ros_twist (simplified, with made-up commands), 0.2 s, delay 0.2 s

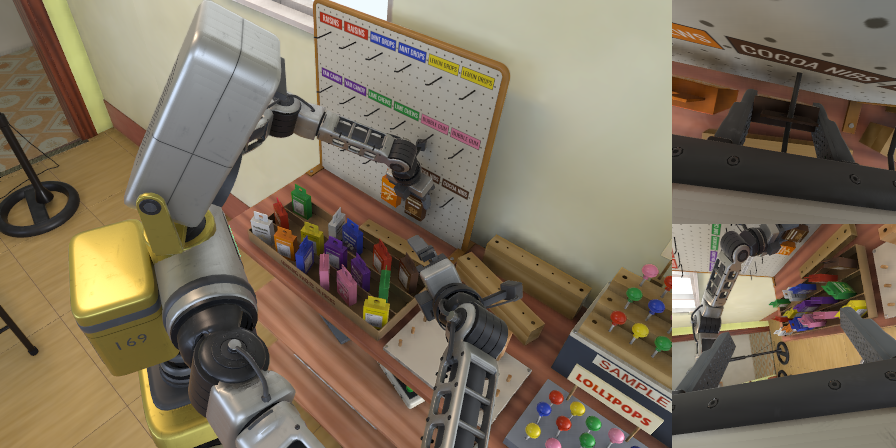R 405 -125 355, 23 85 -47, 26 -52 -81, 110. L 621 263 124, 39 17 -90, 40 -92 0, 55. Base. Camera 62 -569 1002, 26 66 -70, 92 -38 -1

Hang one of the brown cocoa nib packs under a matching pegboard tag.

right_twist: {linear: {x: 0.000, y: 0.000, z: 0.000}, angular: {x: 0.00, y: 0.00, z: 0.00}}
right_gripper: {position: 0.110}
left_twist: {linear: {x: 0.002, y: 0.001, z: -0.002}, angular: {x: 0.03, y: 0.03, z: 0.00}}
left_gripper: {position: 0.066}
cmd_vel: {linear: {x: 0.000, y: 0.000}, angular: {z: 0.00}}
